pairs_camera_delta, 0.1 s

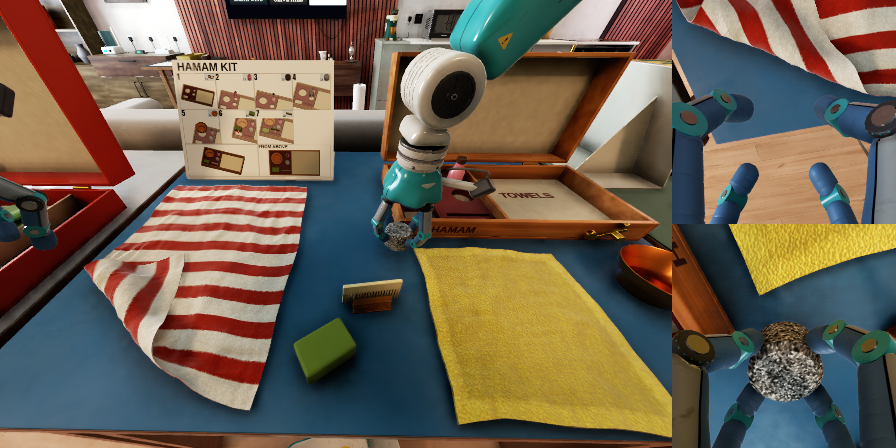R 110 11 387, -1 74 67, -92 26 -31, 41, tips 0 -26 123, 28 0 123, 0 28 123, -27 0 123. L -312 27 200, 0 74 67, 85 -36 39, 55, tips 0 34 123, 34 0 123, 0 -34 123, -34 0 123. Base. Head -14 42. Camera 324, 0 -74 -67

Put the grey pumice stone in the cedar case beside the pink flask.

R: position x=+5 y=-38 z=-27 rotation rx=-0.1 ry=-0.4 rz=-0.3 grip=-15 thumb thumb_x=+0 thumb_y=+9 thumb_z=-3 index index_x=-13 index_y=+0 index_z=-5 middle middle_x=+0 middle_y=-14 middle_z=-5 ring ring_x=+12 ring_y=+0 ring_z=-5 | L: position x=+0 y=+0 z=+0 grip=+1 thumb thumb_x=+0 thumb_y=+0 thumb_z=+0 index index_x=+0 index_y=+0 index_z=+0 middle middle_x=+0 middle_y=+1 middle_z=+0 ring ring_x=+0 ring_y=+0 ring_z=+0
